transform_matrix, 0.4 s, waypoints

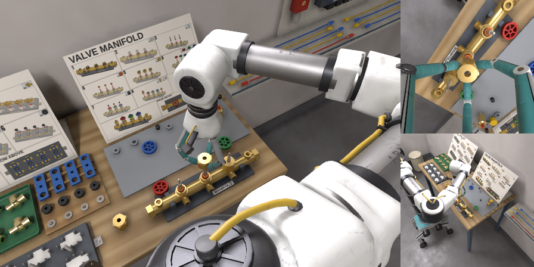R 348 -324 151, 0 0 -100, 97 25 0, 30, tips 0 -21 198, 19 11 199, -19 11 199. Base. Camera 10 -193 769, 55 -20 -81, -38 -92 -3
matrix: -0.251 0.968 -0.004 0.348 0.968 0.251 -0.001 -0.324 0.000 -0.004 -1.000 0.151; gripper: 0.030; thumb: 0.000 -0.021 0.198; index: 0.019 0.011 0.199; middle: -0.019 0.011 0.199
base: 0.000 0.000 0.000

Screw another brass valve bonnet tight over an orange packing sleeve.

matrix: -0.251 0.968 0.027 0.349 0.968 0.250 0.018 -0.324 0.011 0.031 -0.999 0.122; gripper: 0.015; thumb: 0.000 -0.003 0.193; index: -0.008 -0.004 0.188; middle: 0.007 -0.003 0.188
